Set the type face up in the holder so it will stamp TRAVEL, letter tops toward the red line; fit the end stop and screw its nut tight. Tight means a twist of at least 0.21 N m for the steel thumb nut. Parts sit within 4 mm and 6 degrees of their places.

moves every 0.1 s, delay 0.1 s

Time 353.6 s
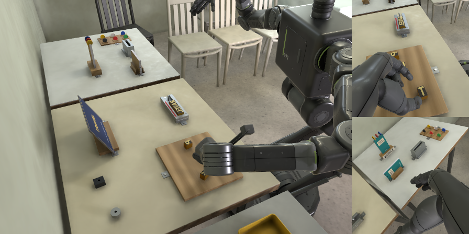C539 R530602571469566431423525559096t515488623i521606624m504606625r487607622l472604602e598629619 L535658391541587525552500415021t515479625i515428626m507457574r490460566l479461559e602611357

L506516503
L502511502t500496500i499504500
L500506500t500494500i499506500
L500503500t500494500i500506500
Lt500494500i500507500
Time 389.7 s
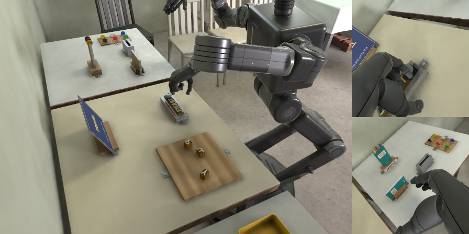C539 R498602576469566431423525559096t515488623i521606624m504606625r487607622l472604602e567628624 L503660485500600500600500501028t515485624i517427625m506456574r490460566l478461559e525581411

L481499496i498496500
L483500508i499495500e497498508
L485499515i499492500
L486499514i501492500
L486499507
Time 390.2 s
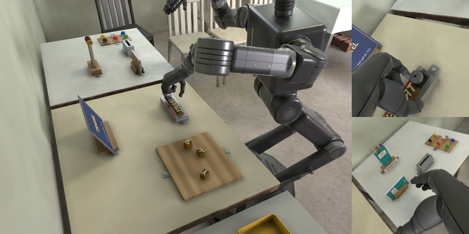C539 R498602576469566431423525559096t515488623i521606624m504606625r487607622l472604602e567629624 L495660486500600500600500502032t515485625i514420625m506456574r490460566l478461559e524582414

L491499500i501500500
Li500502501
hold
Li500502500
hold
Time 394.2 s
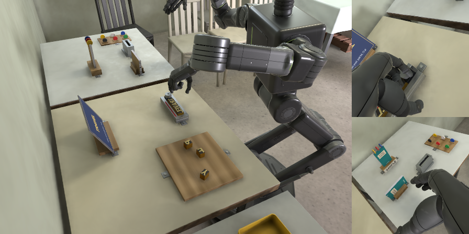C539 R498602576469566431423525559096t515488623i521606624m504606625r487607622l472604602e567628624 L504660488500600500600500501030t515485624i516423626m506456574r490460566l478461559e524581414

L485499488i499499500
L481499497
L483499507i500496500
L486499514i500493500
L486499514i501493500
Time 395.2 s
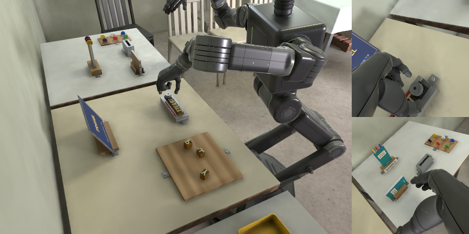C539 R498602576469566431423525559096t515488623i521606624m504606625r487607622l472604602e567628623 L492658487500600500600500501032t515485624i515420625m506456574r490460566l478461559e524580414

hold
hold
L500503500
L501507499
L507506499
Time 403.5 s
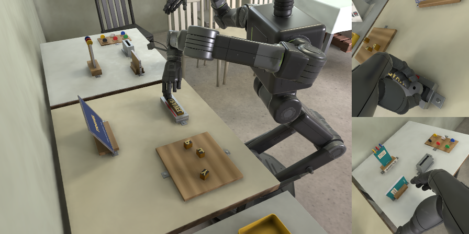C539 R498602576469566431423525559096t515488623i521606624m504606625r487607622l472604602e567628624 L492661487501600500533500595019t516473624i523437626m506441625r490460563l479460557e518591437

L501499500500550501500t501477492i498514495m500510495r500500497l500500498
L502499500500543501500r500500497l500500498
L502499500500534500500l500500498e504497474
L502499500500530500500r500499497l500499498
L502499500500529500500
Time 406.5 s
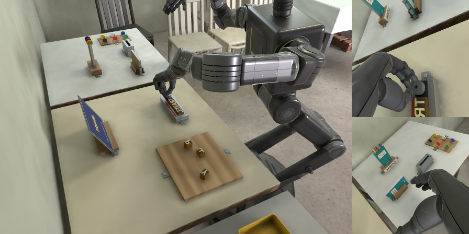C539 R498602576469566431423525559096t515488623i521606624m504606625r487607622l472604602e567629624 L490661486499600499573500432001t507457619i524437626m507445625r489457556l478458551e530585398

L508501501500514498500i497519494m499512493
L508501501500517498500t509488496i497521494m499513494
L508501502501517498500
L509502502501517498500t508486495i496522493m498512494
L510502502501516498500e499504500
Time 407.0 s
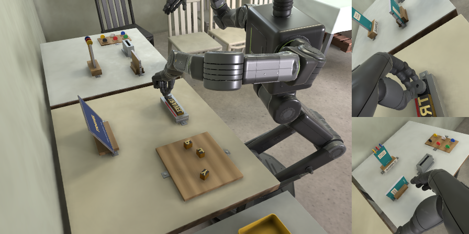C539 R498602576469566431423525559096t515488623i521606624m504606625r487607622l472604602e567629624 L490660486498600499554500416001t510458621i526437628m507448625r489457556l478458551e530584397

L510503501501512498500
L509503500501509498500
L509503500500507497500
L509503500500506497500
L509503500500506498500
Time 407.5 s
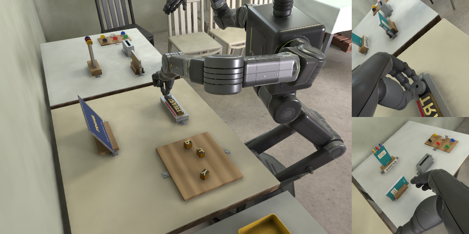C539 R498602576469566431423525559096t515488623i521606624m504606625r487607622l472604602e567629624 L490660487498600500538501407001t510459622i526436628m505450624r489457556l478458551e530587397

L509503500500506498500
L509503500500507497500
L509504499500507497500
L509504499500507497500
L509504499500506497500
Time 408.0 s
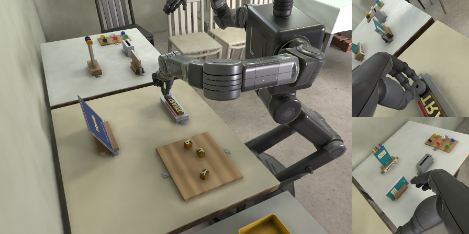C539 R498602576469566431423525559096t515488623i521606624m504606625r487607622l472604602e567629624 L490660487498600500529501404002t511460622i526435628m505451624r489457556l478458551e530590396

L509504499500506497500
L509504499499507498500
L509504499499511498500
L509504499499515497500
L509504499500517497500t505483492e495514506
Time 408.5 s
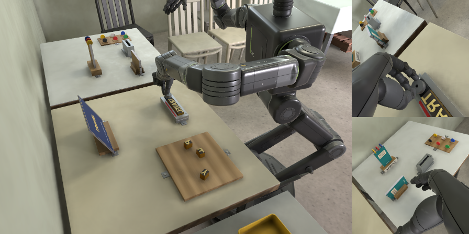C539 R498602576469566431423525559096t515488623i521606624m504606625r487607622l472604602e567629624 L490660487497600500513500401001t512459622i527435628m505451624r489457556l478458551e529595396

L509504500500516497500e495513507
L509504500500513497500e496511506
L509504499499509497500t503483493m501505497e497509505
L509504499499507497500e497507505
L510504499500507497500t504483493m500506496
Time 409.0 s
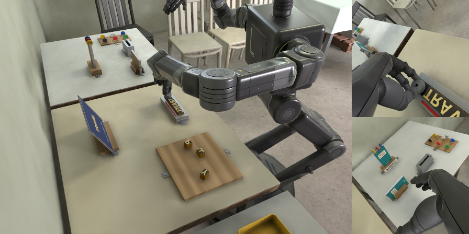C539 R498602576469566431423525559096t515488623i521606624m504606625r487607622l472604602e567629624 L489660487498600500494500400002t514460622i527434628m506453623r489457556l478458551e528598398

L510504499500507497500
L510504499500507497500
L509504499499507498500
L509504499499507498500
L509504498499506497500
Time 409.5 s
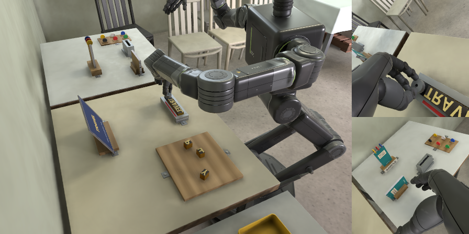C539 R498602576469566431423525559096t515488623i521606624m504606625r487607622l472604602e567629624 L490660487497600500484500401001t514461622i526434628m504454623r489457556l478458551e527600400

L509504498500506497500
L509504498500507497500
L509504498499507497500
L502499499500500500500
hold
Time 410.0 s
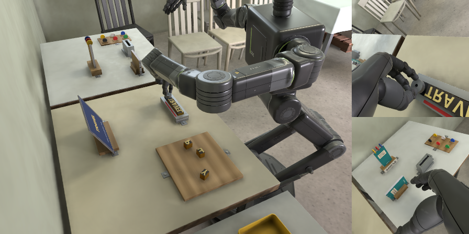C539 R498602576469566431423525559096t515488623i521606624m504606625r487607622l472604602e567629624 L490660487498600500476500403002t515461622i526434628m505454622r489457556l478458551e526601401

L502499498
hold
hold
L502498498t502483493i495520493
L502496498t501492497i498509498m500501499
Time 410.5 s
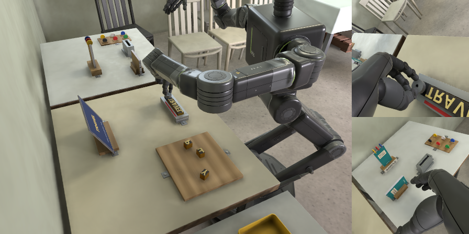C539 R498602576469566431423525559096t515488623i521606624m504606625r487607622l472604602e567628624 L490660487497600501478500402001t515462622i526435628m505455621r489457556l478458551e526601401

Lt500501500i501500500m500499500
L502496498i501499500m500499500
L506497498t500503500i500498500m500499500
L508499498t500503500i499497500m500498500
L507503499t500506501i499496499m500492501r500501502l500501501
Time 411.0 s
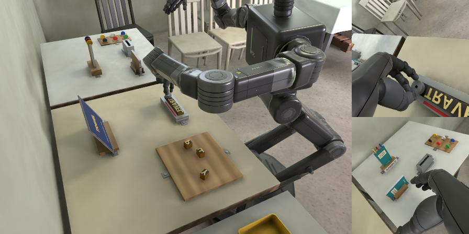C539 R498602576469566431423525559096t515488623i521606624m504606625r487607622l472604602e567628624 L492659487497600501478500402007t515464622i526432628m505452622r489457556l478458551e527601400

L503507499t500512501i498495498m500483502r501502503l501502503
L501507499500500498500t500516502i498493498m501478503r500501503l501503504
L500504499499497496500t500514501i499495498m501484503r500501506l501501505
L501503500499484497500t500507501i499498500m502478506r500501505e502492496
L501503501499471498500t500501500i500501500m502477506r500501505l500499503
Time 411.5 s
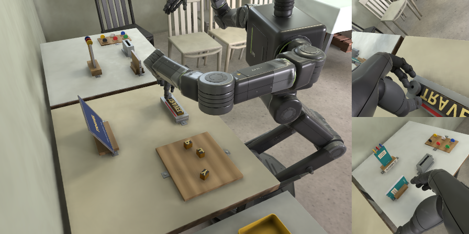C539 R498602576469566431423525559096t515488623i521606624m504606625r487607622l472604602e567629624 L492660487500600500487500401033t515481624i524425625m506441620r490459563l479461557e527601399

L501502500500466499500m502476506r500500502l500500502
L501503500501470499500m501476506r500500502e506474494
L501504500501481500500t500499500
L501499500m499504500
L502499499500499500500m499511499
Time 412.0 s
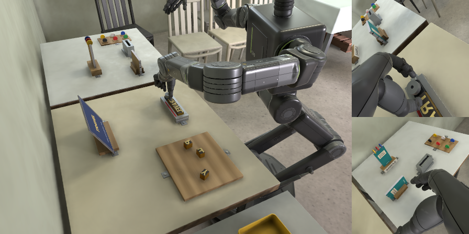C539 R498602576469566431423525559096t515488623i521606624m504606625r487607622l472604602e567629624 L492661487501600501528501404044t515480624i524427626m507416626r490460566l478461559e530591396

Lm499511499
Lt500498501i500504500m500502500
L500500499t500496500i500506500m500504500
L499500500t500496500i500506500m500505500
Lt500495500i500506500m500506500
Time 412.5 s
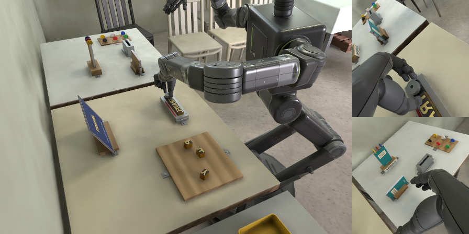C539 R498602576469566431423525559096t515488623i521606624m504606625r487607622l472604602e567629624 L492661487501600501528500404032t515477625i524432626m506428626r490460566l478461559e530591396

Lt500495500i500506500m500505500
L501500499t500495500i500506500m500505500
Lt500495500i499501500m500506500
Lt500495500i499500499m500506500
Lt500495499m500500499
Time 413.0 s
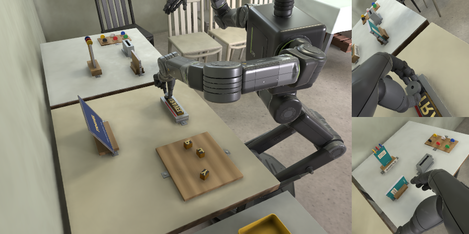C539 R498602576469566431423525559096t515488623i521606624m504606625r487607622l472604602e567629624 L492661487501600501527500404021t515471625i524435626m506434626r490460566l478461559e530591396

L501500498500501500500t500491497i499508498m500505497r500500499
L501500498500506500500t501482494i499513497m500510496r500500497l501500498
L500500499500512500500t502476491i498517495m499515494
L501500499500516500500r500500497l501499497
L501499499500517500500r500500497
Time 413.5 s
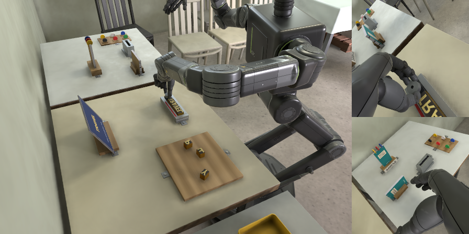C539 R498602576469566431423525559096t515488623i521606624m504606625r487607622l472604602e567629624 L492661487501600500514500401017t518469624i524437626m505436625r490460563l479460557e529596397

L501499499500516500500t499477491m500512495r500500497l501500498
L501499499500516500500r500500497l500500498
L502499498500516500500
L502499498500516500500t494477492m501510496r500499497l500500498
L502499499500513500500e496503508
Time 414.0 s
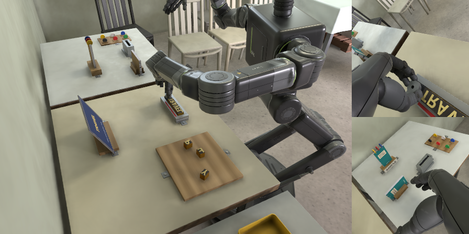C539 R498602576469566431423525559096t515488623i521606624m504606625r487607622l472604602e567628624 L491661487501600500486500401017t522469624i524436626m505437625r490460559l479460554e527602400

L502499498500509500500t491477491i497517494r500499498l500499498
L502499498500507500500
L502500499500506500500
L501499499500498500500t489478491r499499499l500499499
hold
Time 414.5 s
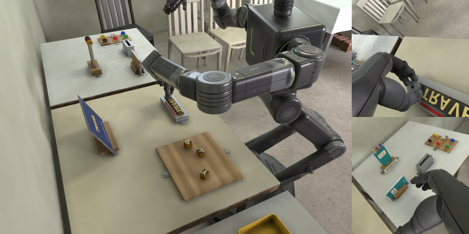C539 R498602576469566431423525559096t515488623i521606624m504606625r487607622l472604602e567628624 L491661487501600501478501402016t522468624i525437626m505437625r490459557l478459551e526602401

hold
Lt488478491i497515495r500499499
hold
L501499499500505500500
L501499499500514500500t487478491
L501499500500515500500
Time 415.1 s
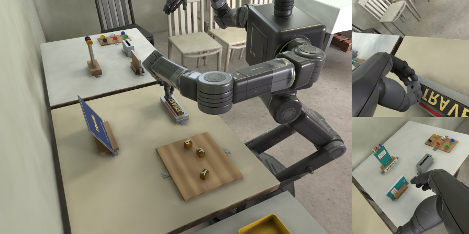C539 R498602576469566431423525559096t515488623i521606624m504606625r487607622l472604602e567629624 L491661487501600501472501404017t521469624i525437626m505436625r490457556l478458551e526603402

L501499500500509500500
hold
hold
L502499499500509500500
L502499499500516500500
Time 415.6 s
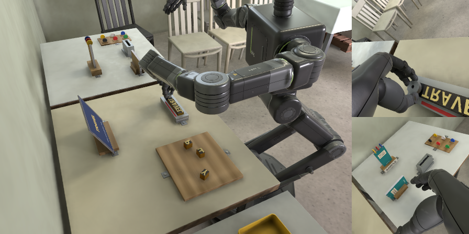C539 R498602576469566431423525559096t515488623i521606624m504606625r487607622l472604602e567629624 L491661487500600501462501407017t512469624i525436626m505437625r490457556l478458551e525605405

L502499499499513499500e495499513
Lt497478492i497517495
L503499499500502500500
hold
Lt497483494i497512496m500507497
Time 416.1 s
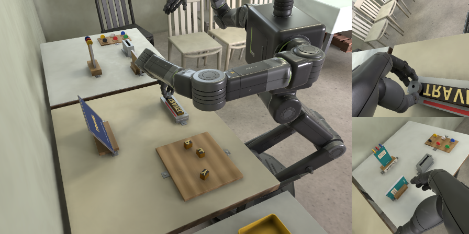C539 R498602576469566431423525559096t515488623i521606624m504606625r487607622l472604602e567629624 L491661487501600501453501412017t514470624i526436626m505438625r490457556l478458551e524605407

L503498498t499494498i499504499m500502499
Lt500501500i500499500m500499500
Lt500501500i500498500m501498500
Lt500502500i500498500m501498500
L502498499t500502500i500497500m500498500
Lt500505500i500494500m500496500r500501501l500501501
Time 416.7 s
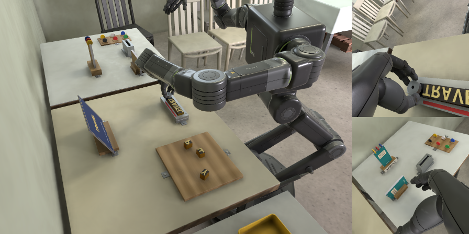C539 R498602576469566431423525559096t515488623i521606624m504606625r487607622l472604602e567629624 L491661487501600501452501412023t514473624i526434626m505434626r490457556l478458551e524605407

Lt501508500i499492499m500491499r500503503
Lt501506500i498494499m501493499r500502506l501502505
Li498497499m501497500r500501504l501501503
Lr500500503l501501505
L501496499i500501500r500499504l500501504
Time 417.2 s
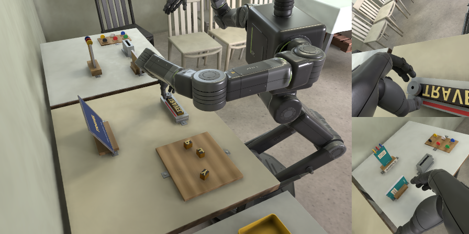C539 R498602576469566431423525559096t515488623i521606624m504606625r487607622l472604602e567629624 L491661487501600501452501412038t515480624i524426625m506426625r490460561l478460555e524605407

L501484499r500500504l500501504
L502471499t500503500i500497500m500497500r500500502
L506461497t500509500i500491500m500491500r500500502
L511459494t500512500i500488500m500488500e505476490
L517461491
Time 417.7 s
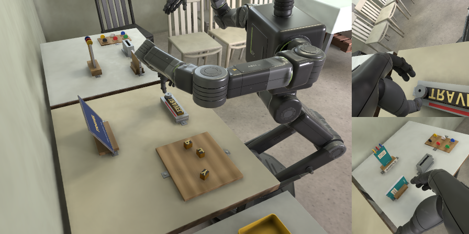C539 R498602576469566431423525559096t515488623i521606624m504606625r487607622l472604602e567629624 L493647486501600501452501412054t515488624i524418625m506418625r490460566l478461559e525597405

L522466490
L522472490
L519478491
L512487494
hold
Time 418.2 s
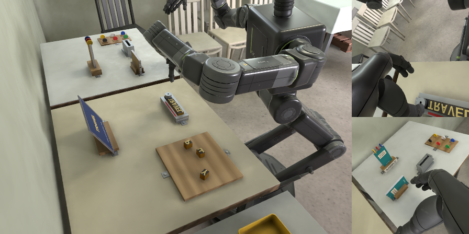C539 R498602576469566431423525559096t515488623i521606624m504606625r487607622l472604602e567629624 L502634482501600501452501412063t515492624i524414625m506414625r490460566l478461559e529591398

hold
hold
hold
hold
hold
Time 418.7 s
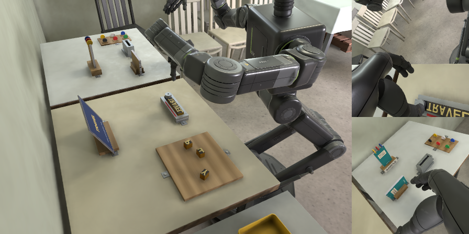C539 R498602576469566431423525559096t515488623i521606624m504606625r487607622l472604602e567629624 L503634482501600501452501412063t515492624i524414625m506414625r490460566l478461559e529591398

hold
hold
hold
hold
hold
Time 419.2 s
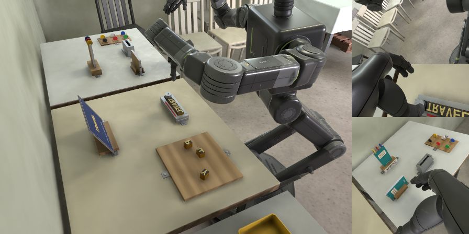C539 R498602576469566431423525559096t515488623i521606624m504606625r487607622l472604602e567629624 L503634482501600501452501412063t515492624i524414625m506414625r490460566l478461559e529591398

done
